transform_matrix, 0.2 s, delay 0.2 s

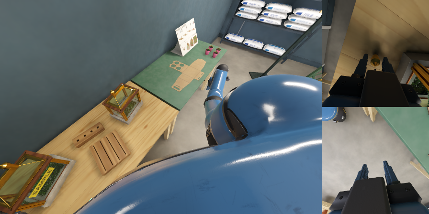R 442 -690 104, 0 0 -100, 98 -20 0, 46. L 289 753 23, 0 0 -100, 69 -72 0, 44. Base. Camera 92 -32 816, 48 -25 -84, -46 -89 0
right matrix: 0.201 0.980 0.002 0.442 0.980 -0.201 -0.001 -0.690 -0.001 0.002 -1.000 0.104; gripper: 0.046
left matrix: 0.723 0.691 0.001 0.289 0.691 -0.723 -0.001 0.753 0.000 0.001 -1.000 0.023; gripper: 0.044
base: 0.000 0.000 0.000

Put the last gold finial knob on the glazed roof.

right matrix: 0.200 0.980 0.001 0.442 0.980 -0.200 -0.001 -0.690 -0.001 0.001 -1.000 0.104
left matrix: 0.722 0.691 0.002 0.289 0.691 -0.722 0.003 0.753 0.004 -0.001 -1.000 0.018; gripper: 0.004
